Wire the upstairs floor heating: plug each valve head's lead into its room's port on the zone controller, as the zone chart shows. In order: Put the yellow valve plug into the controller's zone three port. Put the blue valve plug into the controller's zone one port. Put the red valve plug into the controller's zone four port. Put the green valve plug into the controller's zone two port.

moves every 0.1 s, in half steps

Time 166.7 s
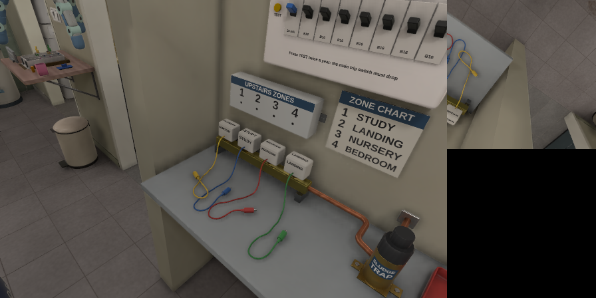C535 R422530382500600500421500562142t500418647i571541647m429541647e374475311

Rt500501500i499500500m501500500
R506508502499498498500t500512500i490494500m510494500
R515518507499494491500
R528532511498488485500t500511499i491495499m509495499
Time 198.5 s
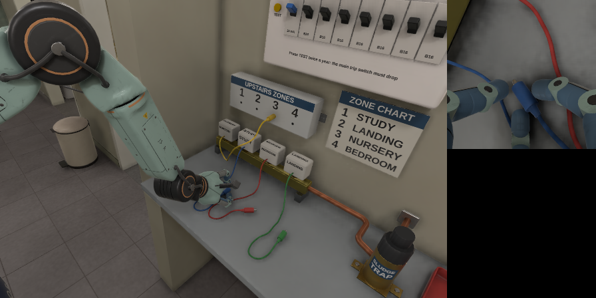C535 R504644401547564561461577449025t500478646i518509646m482509646e442525349

R501508502
Ri502504501
Rm498505502
Rt500505501i492497501m509498501
Ri486494495m514495495
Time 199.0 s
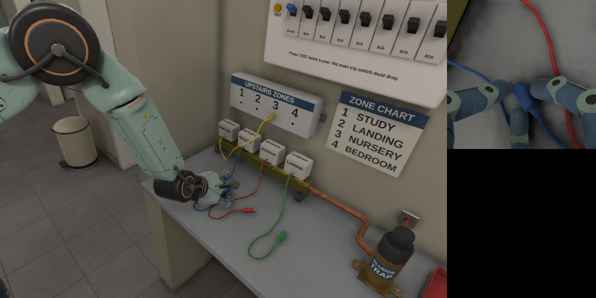C535 R504645402547564560461577449020t500480647i516507646m485506646e442525349

Rt500504500i487495495m513495495
Ri491499496m507500497
Ri491502497m506502498
hold
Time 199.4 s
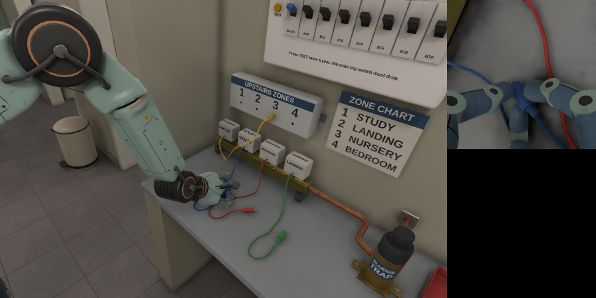C535 R504645402547564561461577449014t500483646i513504645m487505645e442525349

Ri492501497
hold
hold
Rm506502498
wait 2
Ri483494491m516494491
Ri483495490m517494490
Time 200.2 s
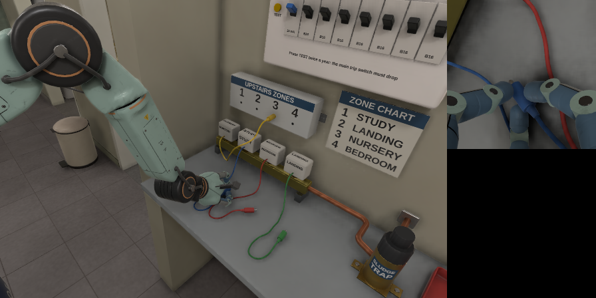C535 R504645402547564561461577449014t500483646i513504645m487505645e442525349

hold
Ri484498492m516497492
hold
Rt500501500
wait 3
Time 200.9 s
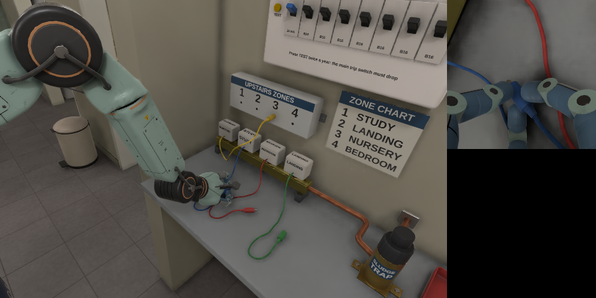C535 R504645402547564561461577449012t500483647i512501644m487503644e442526349

R497486497
R492468493502502501500
R486442492505502506500
R480418492507502511500
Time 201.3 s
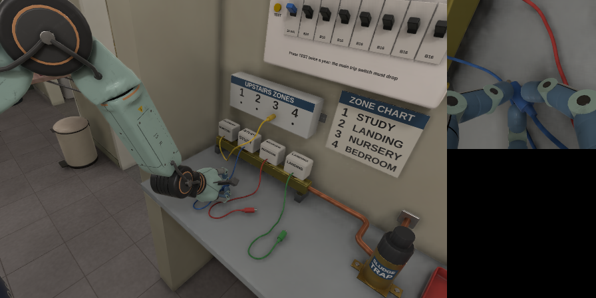C535 R503638401547564561459577451012t500483647i512501644m487503644e439519347

R476406495509502513500
R477402499508502515500
R479402508508502515500
R479400514508502515500
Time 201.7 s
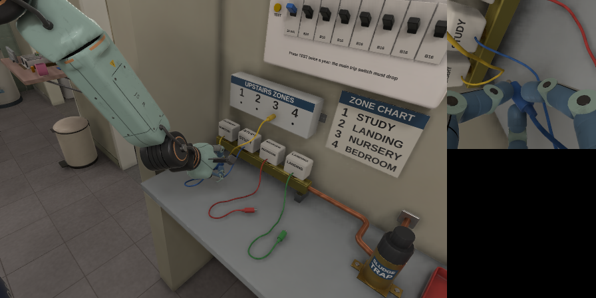C535 R498619400542564564451576456012t500483647i512501644m487503644e428503341

R481404521507502512500
R484406531505500512500
R489408543505500510500
R498416556505500506500
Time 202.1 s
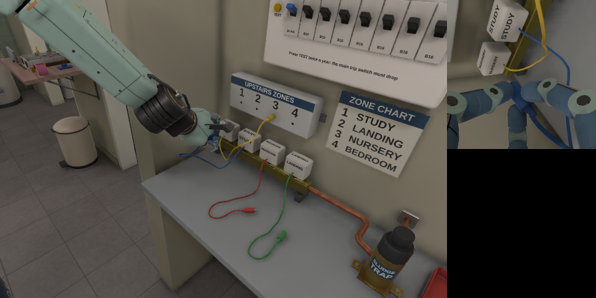C535 R494596408536565567444572460012t500483647i512501644m487503644e417493338

R510434570503500503500
R524454580503502503500
R536480586503502503500
R545502585503504503500
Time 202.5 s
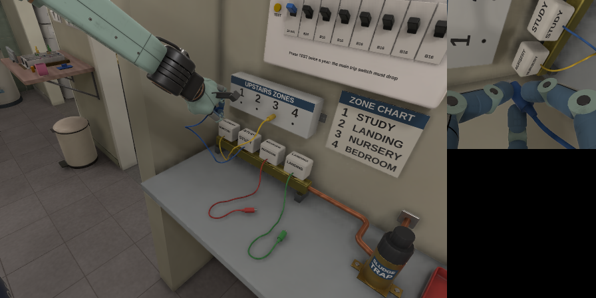C535 R498585425535565568442572462012t500483647i512501644m487503644e417495342

R548518575501504502500
R543524559502504501500
R532522539
R520516523
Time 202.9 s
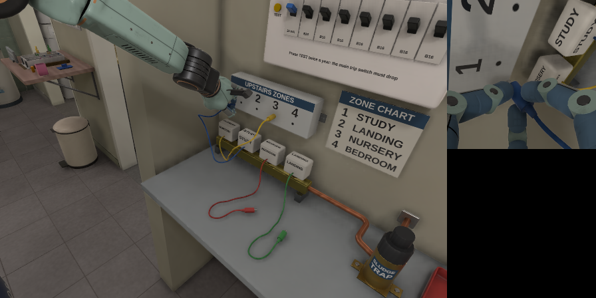C535 R507590438536565567440571464012t500483647i512501644m487503644e424505351

hold
R501502502
hold
hold
R502500501
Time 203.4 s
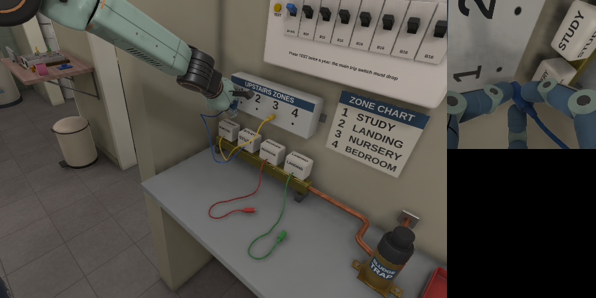C535 R508591439537564567440572464012t500483647i512501644m487503644e425507352

R507500504
R508500507
R508500507
R508500507500498500500
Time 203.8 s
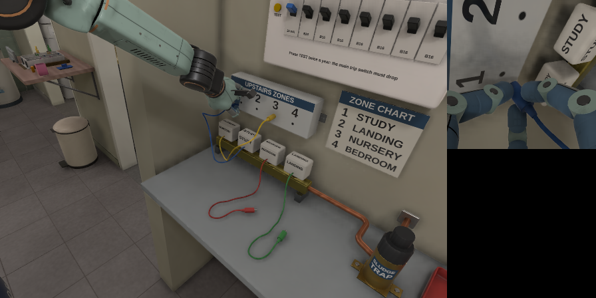C535 R510591440537564567440572464012t500483647i512501644m487503644e426508352

R510500507
R510498507
R506500508
R503502509
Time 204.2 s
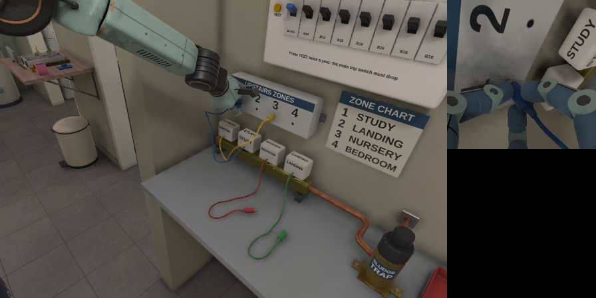C535 R512590442536564568440572464012t500483647i512501644m487503644e427510353

hold
hold
hold
R503500503
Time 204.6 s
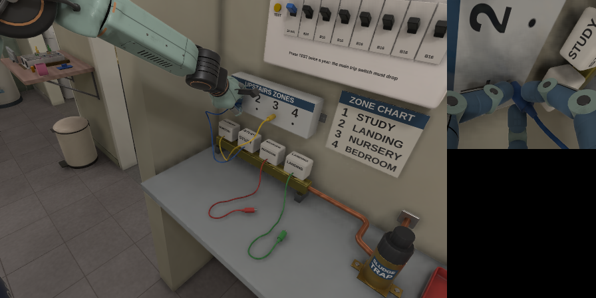C535 R512591443536564568440572464012t500483647i512501644m487503644e428511353

R506500506
R508500507
R508500509
R510500509
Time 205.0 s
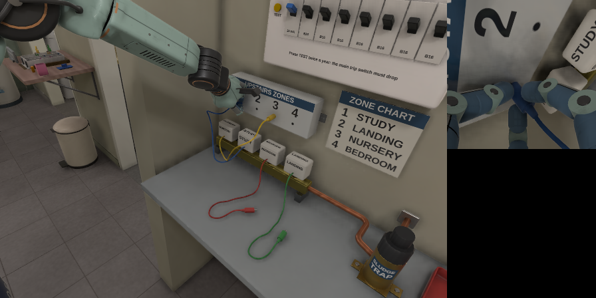C535 R513590444536564568440572464012t500483647i512502644m487503644e428512354

R510500509
R508502509t500498501
Rt500495502
R501502502t500493503
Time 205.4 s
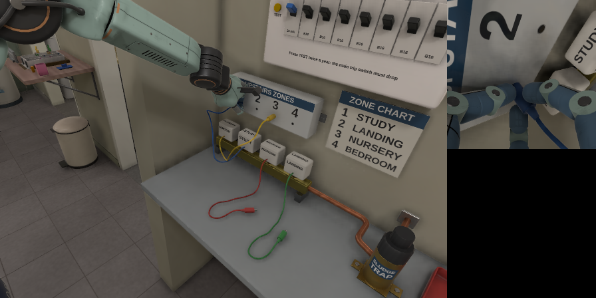C535 R514590444536564568440571464011t500485646i512503644m487504644e429513354

Rt500491503i485496492
R503502503t500490503
Rt500488503
hold
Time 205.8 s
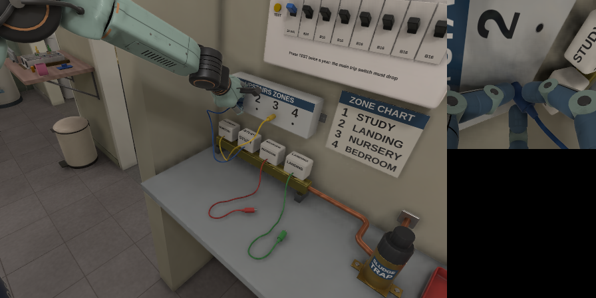C535 R513590444536564568440571464012t500484646i512502644m487504644e429512354

hold
R502502501
R499502498
hold
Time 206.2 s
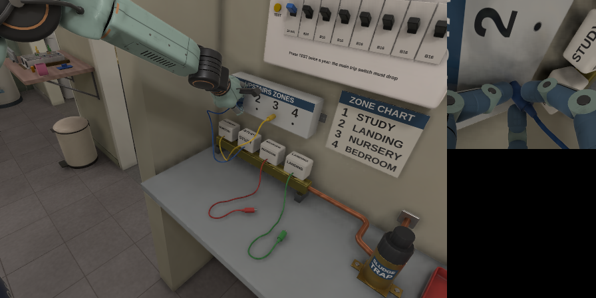C535 R513591444536564568440572464013t500482646i512501644m487502644e428512354

hold
Rt500501501i489497495m511497495
R502498501t500501500i496500498m504500498
R501498498t500499500i501501500m499501500
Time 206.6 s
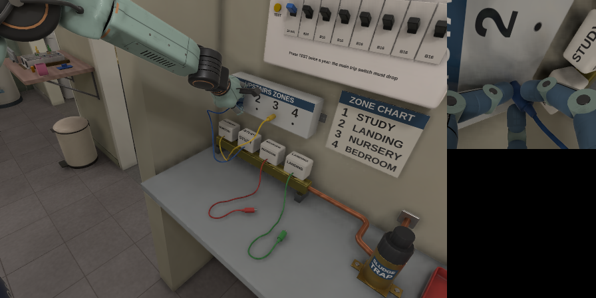C535 R513591444536564568440572464013t500483646i513501644m486502644e428512354

R497500497t500495500i503502500m497502500
R492502491t500493500i504503500m496503500
R484500483t500494500i508508501m494507501
R475488472498502501500t500497500i506508502m495507502
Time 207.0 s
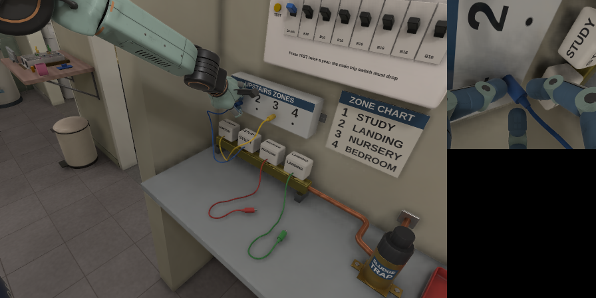C535 R511590441536564568440572464026t500476646i518506644m482507645e427510353

R465478458496504505500i504507502m496506501
R455470436494510505500m498504501
R452470418491518501500i501503501
R453476406489524501500
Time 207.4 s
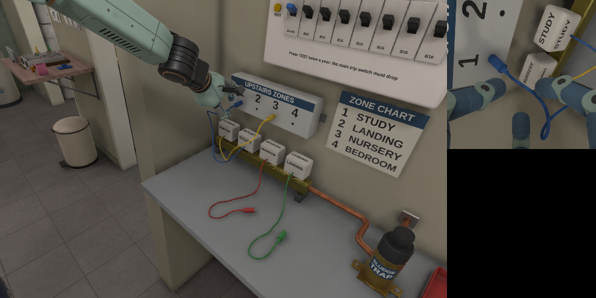C535 R501584426542568561435569467032t500475646i521511646m479512646e417497345

R461490400487530500500
R475510398486534498500
R487530400487534496500
R499550406487534496500
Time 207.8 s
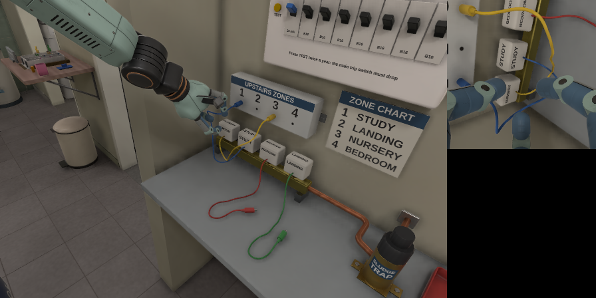C535 R497587404556571542430568478033t500475646i521512646m479512646e407488338

R511568416487534494500
R520584427487532494500
R527592439488530492500
R530598451490526491500
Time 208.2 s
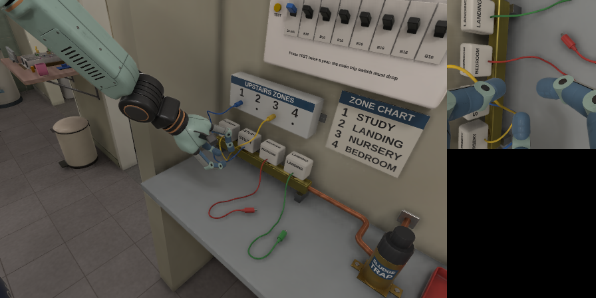C535 R502605388567571522430570488033t500475646i521512646m479512646e412492341

R530598463491522489500
R529602473493520489500
R527604481495516490500
R522594488497510491500
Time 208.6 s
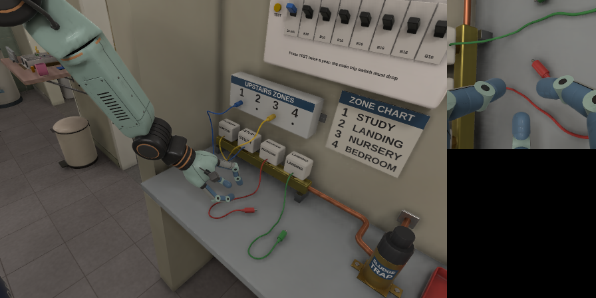C535 R508627382574567509434575494033t500475646i521512646m479512646e425507351

R516580495496508493500
R509560497
R504534499499502498500
R500514500
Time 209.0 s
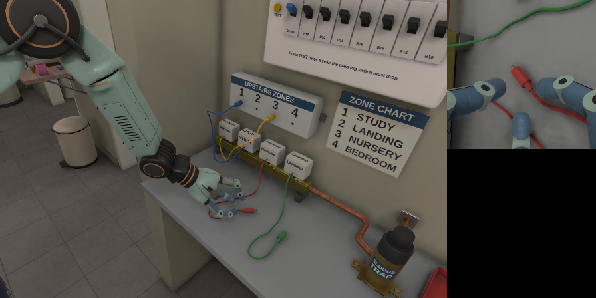C535 R510638382576564506436576494033t500475646i521512646m479512646e432518356

R499504502
hold
R500500500
R502500499t500504500i497498500m503498500
R508502500500502500500
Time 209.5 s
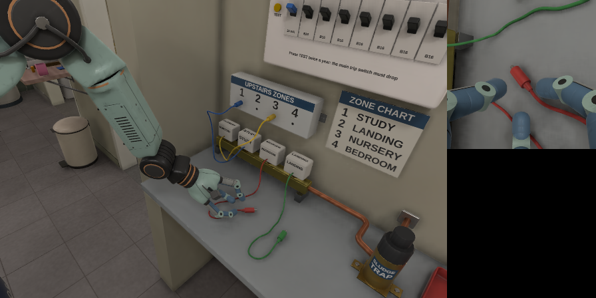C535 R511638382576564506436577495030t500477646i520511647m480511646e432519357

R518506503502504499500t500501500i497498499m503499499
R525514506502506499500t500510496i486492493m514492493
R532520506500506500500t500505498i493496497m506497497
R530524505500506500500t500512495i486492493m514492493
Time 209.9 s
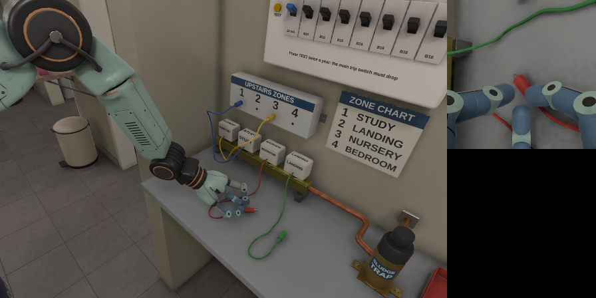C535 R517641383577564503436577498011t500484644i511506642m489506642e435523358

R522526503500504500500t500495503i506504504m494504504
R512522502500502500500i508505504m492505504
R504516501i511508506m489508507
R502512499499500502500m491510506
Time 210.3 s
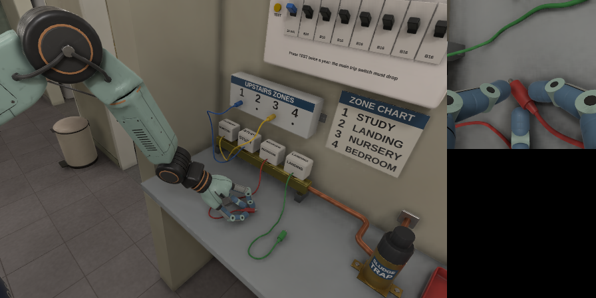C535 R519645383577564502436577499020t500480647i515507645m485507645e437528359

Rm496504503
Ri504504502m496505502
Ri504505502m496505502
Rt500503500i492497501m508497501
R500506500i485493493m515493493
Rt500503500
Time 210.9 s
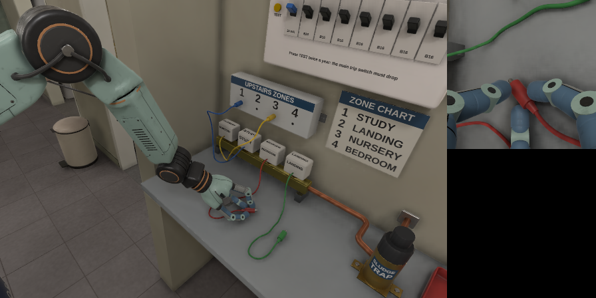C535 R519645383576564502436576499015t500481647i513505646m487505647e437528359

Ri489498494m511498494
Ri490501495m510501495
hold
hold
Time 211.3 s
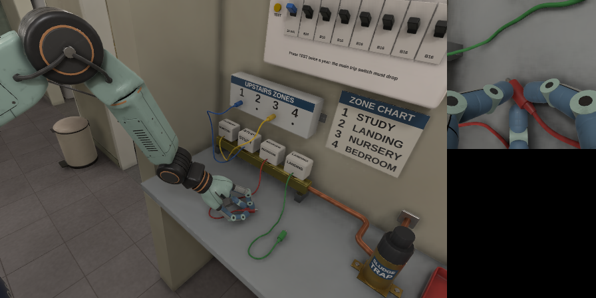C535 R519646383576564502436576499014t500483647i513504645m487504645e437528359

hold
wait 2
Ri484494492m516494491
Ri484494491
hold
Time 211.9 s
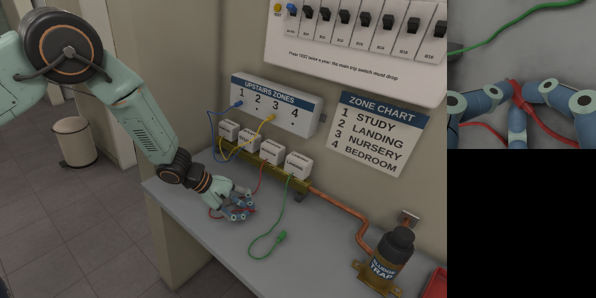C535 R519645383576564502436576499013t500482647i512502644m487502644e437528359

Ri485498493m516497492
Rt500501499m516498492
hold
hold
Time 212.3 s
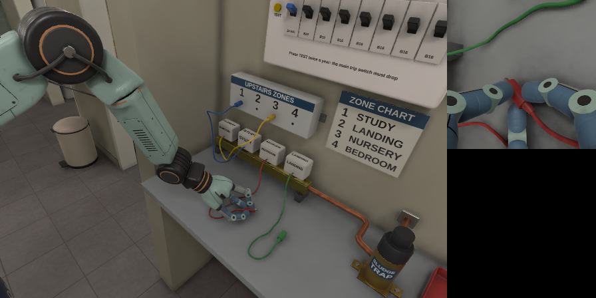C535 R519645383576564502436576499013t500483646i512502644m487502644e437528359

hold
hold
R499486498
R495468494
R494442492499494502500
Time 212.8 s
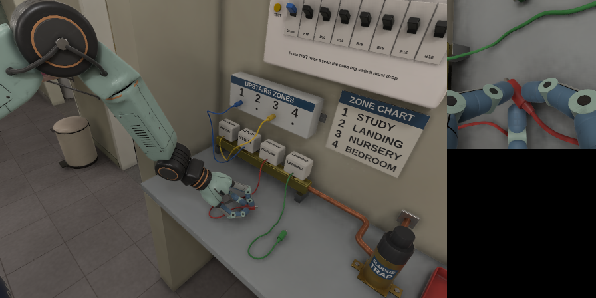C535 R518641382576565502435576498013t500483646i512502644m487502644e436525358

R493420489498490506500
R493406489500486508500
R494404492499482510500
R499400491498478508500
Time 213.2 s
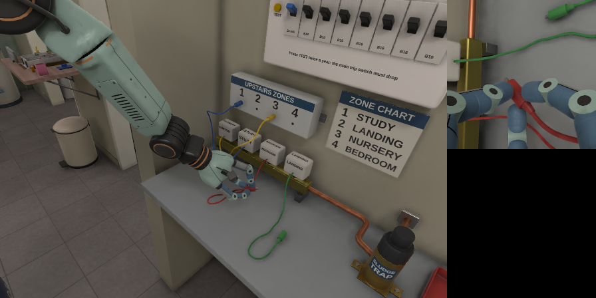C535 R517620381572569511432572489013t500483646i512502644m487502644e429509349

R502400494498476506500
R506404500498474506500
R513404506497472503500
R521406515498470499500
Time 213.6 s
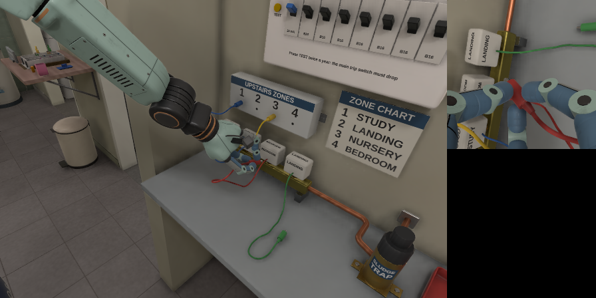C535 R519598382566571524434570474013t500483646i512502644m487502644e420496339

R530414524499468498500
R545430537499466496500
R558450549499468496500
R565478560498468493500
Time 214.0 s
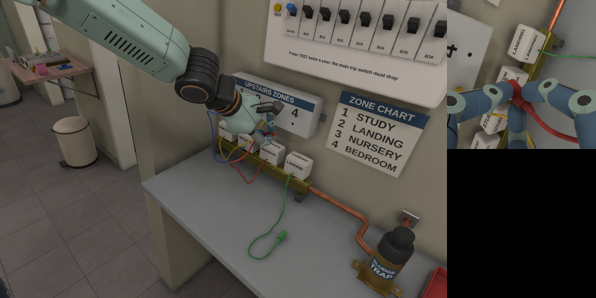C535 R529585391560570539444572458013t500483646i512502644m487502644e422496336

R568500565498468493500
R563516561499472496500
R551524551499478496500
R535522536501488496500
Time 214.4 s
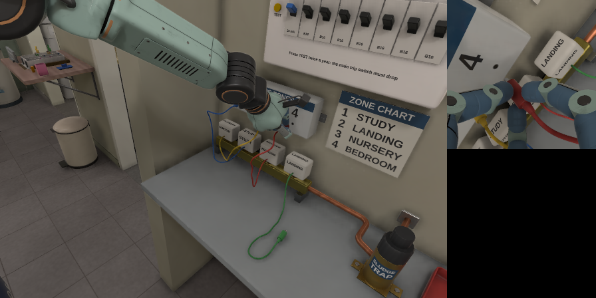C535 R541589403554569549456573447013t500483646i512502644m487502644e434508340

R520514523501496496500
R509508511
hold
R500500500502500501500
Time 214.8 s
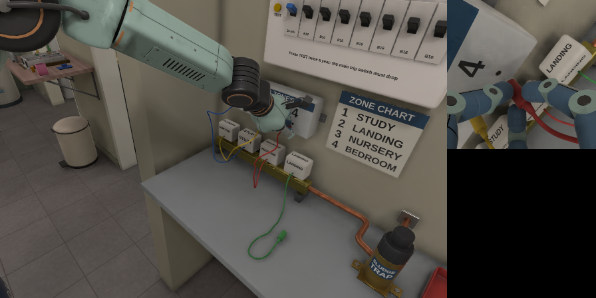C535 R543590405554568550457573447013t500483646i512502644m487502644e437512341

hold
R500500500
hold
R501500502
R505500506
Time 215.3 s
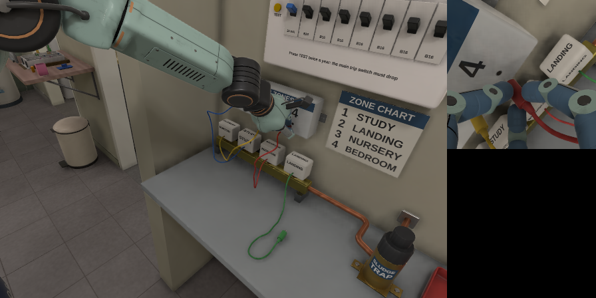C535 R543590405554567550457574448013t500483646i512502644m487502644e437512341

R506502508
R504502507
R504500507
R506498508
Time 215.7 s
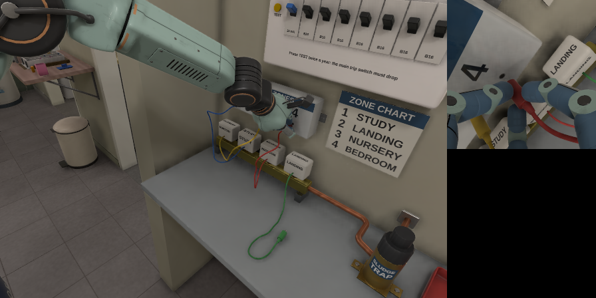C535 R544591407554568550457573447013t500483646i512502644m487502644e438514342

R506502508
R504504507
R503502505
hold
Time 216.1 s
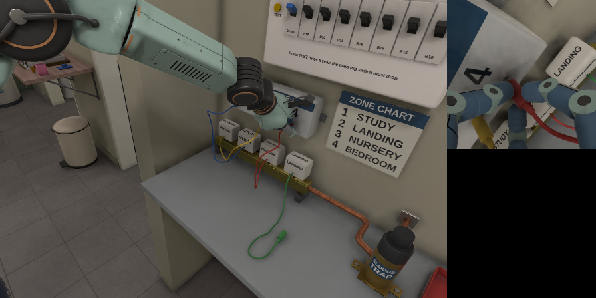C535 R545591408554568550457573448012t500483646i512502644m487503644e438515343

hold
hold
R503500503
R506500506
R508500509
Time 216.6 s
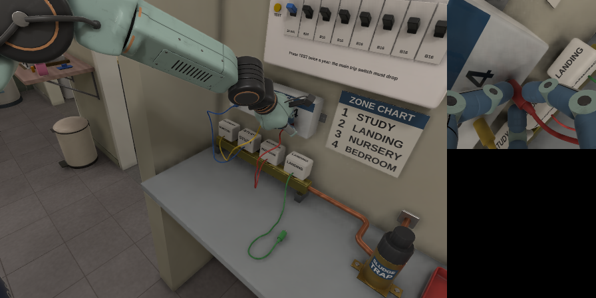C535 R546591409554568550457573448012t500483646i512503644m487503644e439516343

R508500509
R508500509
R508500509
R506500508
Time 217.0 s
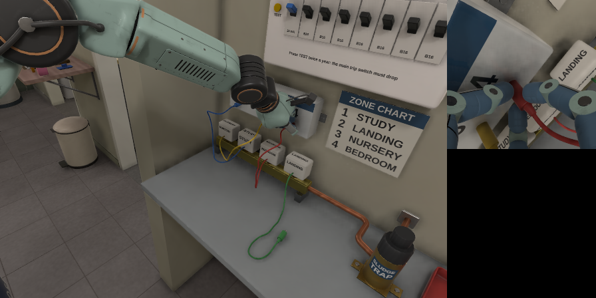C535 R547590410554568550457573448012t500483646i512504644m487504644e439517344

Rt500500501
R503502503
R500502500
R497504497
